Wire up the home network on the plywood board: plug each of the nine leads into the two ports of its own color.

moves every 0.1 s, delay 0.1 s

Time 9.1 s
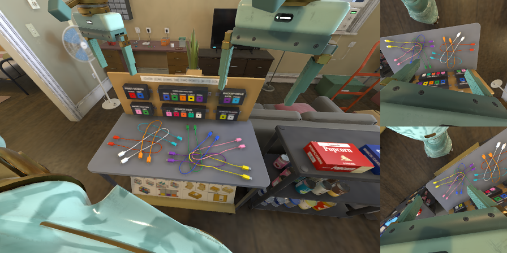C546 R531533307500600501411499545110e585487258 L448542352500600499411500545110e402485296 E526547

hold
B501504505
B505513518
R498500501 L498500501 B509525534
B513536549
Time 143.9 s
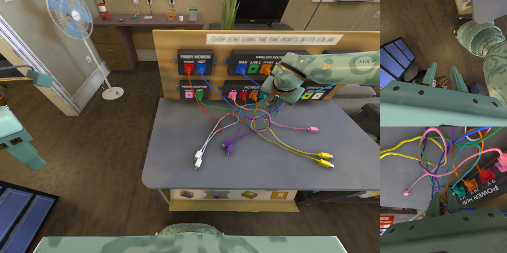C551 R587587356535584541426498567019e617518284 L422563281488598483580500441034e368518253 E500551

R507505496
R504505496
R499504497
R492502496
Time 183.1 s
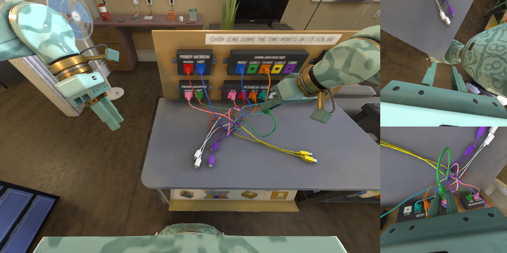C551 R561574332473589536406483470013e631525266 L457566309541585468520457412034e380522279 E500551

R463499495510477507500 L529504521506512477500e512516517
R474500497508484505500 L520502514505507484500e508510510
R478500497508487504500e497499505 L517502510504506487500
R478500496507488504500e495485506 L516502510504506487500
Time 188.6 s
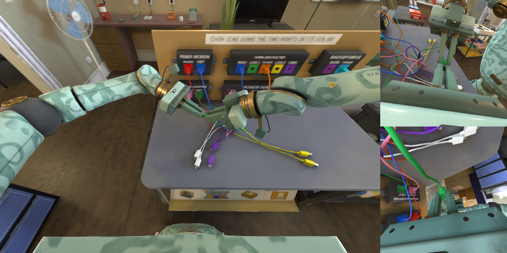C551 R515578328430563534456500410013e616515284 L513579328584533458455500411007e413553303 E500551

hold
hold
hold
hold
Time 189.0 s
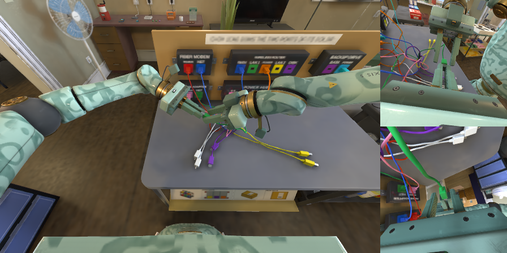C551 R515578328430563534456500410034e615515284 L513579328584533458455499411007e413553303 E500551

L500499500
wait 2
L500499499495498503500
L500499499486494507500
R501500499 L500500500475490512500
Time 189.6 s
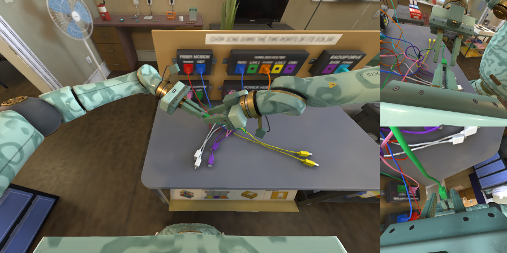C551 R515578328430563534456500410034e615515284 L513578328584534458457492410007e413553303 E500551

R503501498 L500500500465486517500
R503501498 L500500499459483520500e500486503
L500499499456482522500
L500499499456482522500
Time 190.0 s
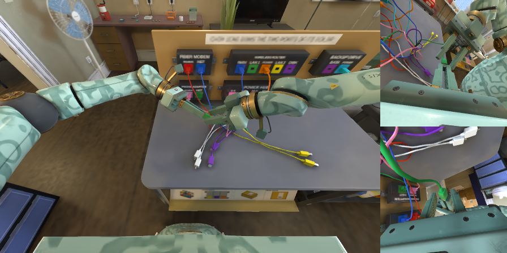C551 R516579328430563534456500410034e616515283 L513579328584533458481445419007e413549304 E500551

L500499500456482521500
L500499500462485518500
R500499499 L500499500470488515500
L500500499481493509500
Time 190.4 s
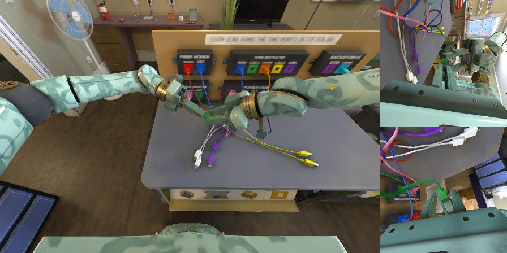C551 R516579328430563534456500410034e616515283 L513579328584533458520408468007e413544305 E500551

L499500499493497504500
L499499499499499501500
L500499499
hold
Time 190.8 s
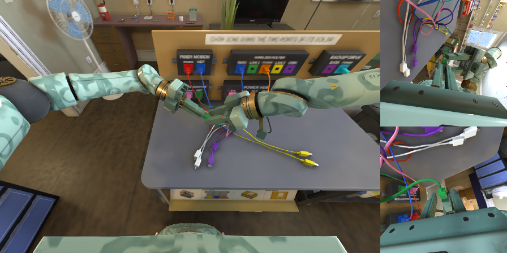C551 R516579327430563534456500410034e616515283 L513579328584534458530406485007e413543305 E500551

hold
hold
hold
R500500501500500500466
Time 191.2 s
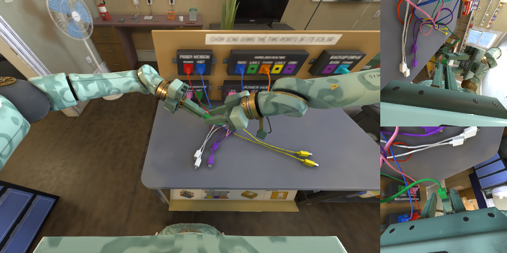C551 R516579327430563534456500410034e616515283 L513579328584534458530406485007e413543305 E500551

R500501502
hold
hold
R500500500
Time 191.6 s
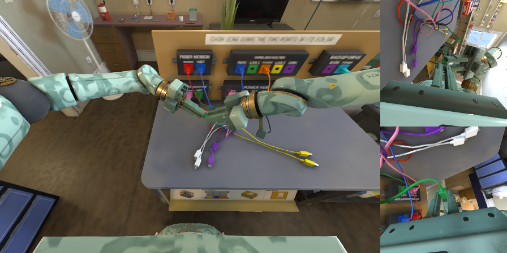C551 R516579328430563534456500410016e616515284 L513579328584534458530406485007e413543305 E500551

hold
hold
L500499499
hold
hold
L500499499499501500527
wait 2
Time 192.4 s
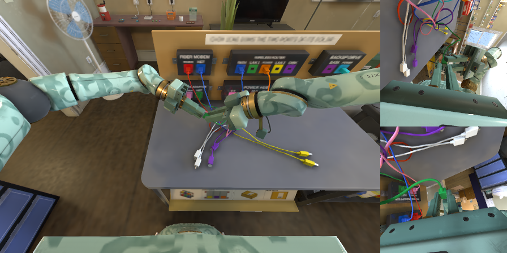C551 R516579328430563534456500410016e616515284 L513579328584534458530406485028e413543305 E500551

L498499500
L489496501
R501499499 L477493502
R509495498499501500500 L463491500501500502500
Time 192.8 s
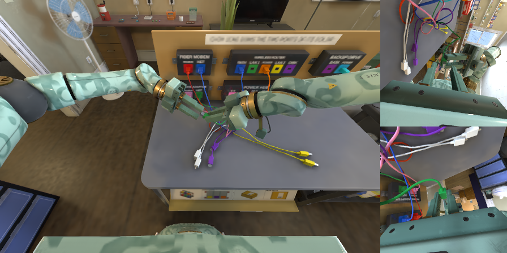C551 R516579328430563534456500410016e616515284 L510578329584534457530406485034e412543305 E500551

R520492498497504498500 L452490497502500506500e468479485
R530489500494509496500 L445489492505501513500
R536486502491515494500 L443489488506502519500
R539484505489520493500e517497476 L441490487507503523500
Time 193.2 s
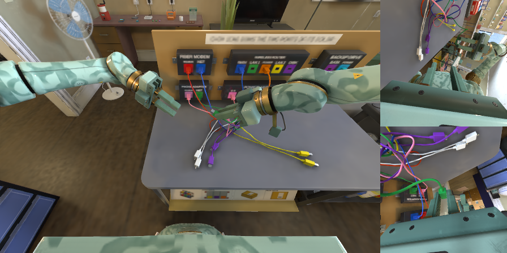C551 R526575328436568537447496415016e619510277 L489573327579547459542412480034e399534298 E500551

R541485509489522492500e515505481 L441491486507503524500
R542486514490524492500e510502486 L442491485507503524500
R540486518491525493500e504496491 L442491484507503524500
R539487522493526493500 L441492483507503525500
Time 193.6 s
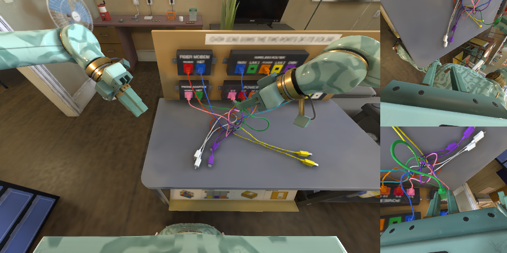C551 R546568334460581544419491442016e626510268 L460569321553577465571437469034e385516284 E500551

R537489525495526493500e495491502 L442492482507503525500
R533491531497527494500e491493510 L442492482507503525500
R529494536499527495500 L442493482507503525500e486488472
R523497542500526495500 L441493481506503525500e484497472
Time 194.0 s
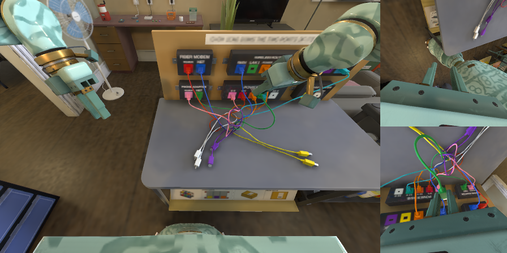C551 R559565345481585549404495473016e624507269 L438566314525593472585465461034e380510274 E500551

R517499546501524495500 L442493481506502524500e483504472
R510501544502516497500 L448493483505502519500e484510475
R506502537 L456494485503502513500e486512477
R503502527501502499500 L468496489501501508500e489513483
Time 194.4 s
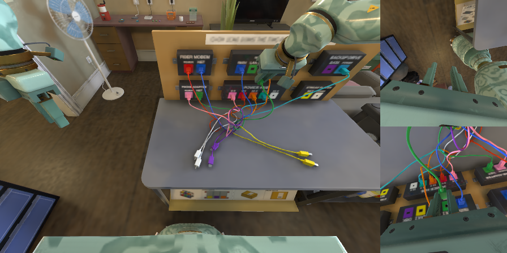C551 R566565363500586552400499500016e614504280 L415564307496598481590495457034e373512262 E500551

R501501518 L479497492500500504500e493511489
R499500510 L488498496500500502500e496505493
R500500504 Le499502499
hold
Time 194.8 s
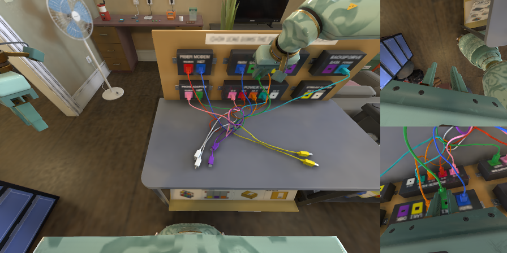C551 R566565370501585552400500501016e610505285 L407563304491598482590500456034e369516256 E500551

hold
R500500500
hold
L500500499
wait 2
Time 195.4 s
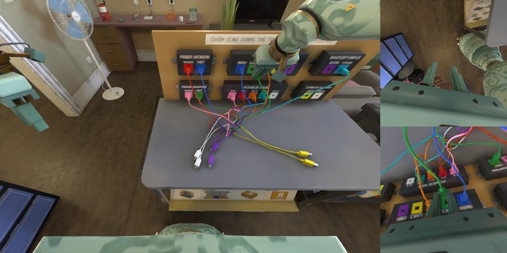C551 R566566370501585552400500501016e609505285 L407563305491598481590500456034e369517256 E500551

hold
R500499508500500501500
R500499516499500501500
R500500518
R500500516
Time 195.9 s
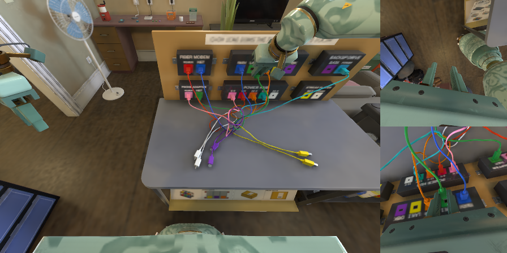C551 R566566373500586551400499501016e608506287 L407563305491598482590500456034e369517257 E500551

R500499514
R501499515501500500500
R501499517503500500500
R501499518505500500500
